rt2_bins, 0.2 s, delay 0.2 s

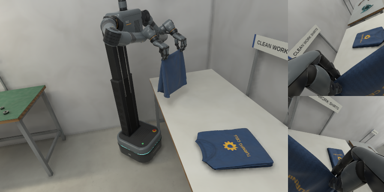R 442 -61 1238, 9 0 -100, 99 -10 9, 3, tips 18 34 124, 24 53 126, 6 53 125, -13 48 121. L 474 138 1240, 10 -1 -100, -99 13 -10, 5, tips 14 -32 124, 24 -54 126, 6 -54 125, -13 -50 122. Base. Camera 1067 -1135 1655, -54 67 -51, 81 58 -11

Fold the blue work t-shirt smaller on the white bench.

0 127 121 129 128 128 133 255 128 128 128 128 128 128 128 128 128 128 128 128 123 122 128 128 127 133 255 128 128 128 128 128 128 128 128 128 128 128 128 128 128 128
